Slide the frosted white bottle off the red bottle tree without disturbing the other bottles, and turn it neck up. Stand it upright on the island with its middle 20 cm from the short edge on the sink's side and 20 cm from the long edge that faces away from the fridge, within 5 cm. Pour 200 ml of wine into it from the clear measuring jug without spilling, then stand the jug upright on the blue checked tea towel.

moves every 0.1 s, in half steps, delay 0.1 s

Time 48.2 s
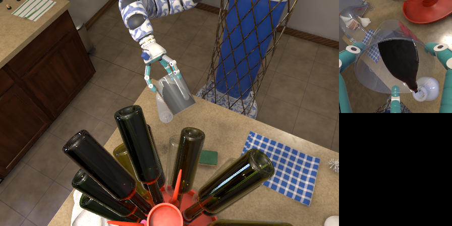C559 R490685398545561435437573525111t500437647i553531647m443533647e459676500

Rt501532497
R502496504495500498500t501532497
Rt501532497e497500508
Rt501532497
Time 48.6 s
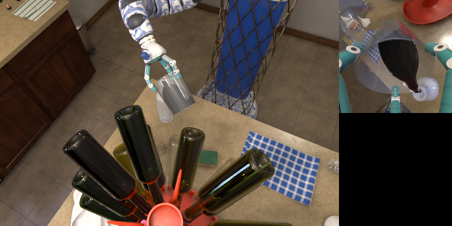C559 R490684398545560434437574524111t500437647i553531647m443533647e459676500

Rt501532497
R504498503497500499500t501532497
Rt501532497
R504496503496500497500t501532497m539479496
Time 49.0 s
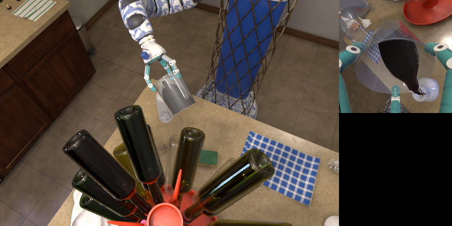C559 R490684398545560434437574524111t500437647i553531647m443533647e459676501

Rt501532497
Rt501532497
Rt501532497
R502496504497500499500t501532497
